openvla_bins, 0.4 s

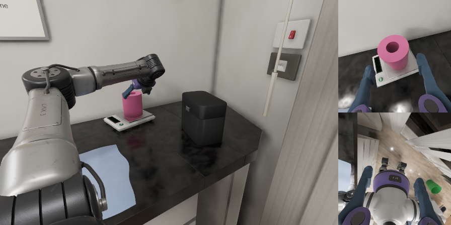R 245 -15 144, 0 92 38, 54 32 -78, 100. L -146 -88 798, -42 35 83, 83 -22 52, 100. Camera 387, 0 -92 -38

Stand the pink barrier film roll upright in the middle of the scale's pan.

128 128 128 128 128 128 255 135 92 103 128 128 128 255
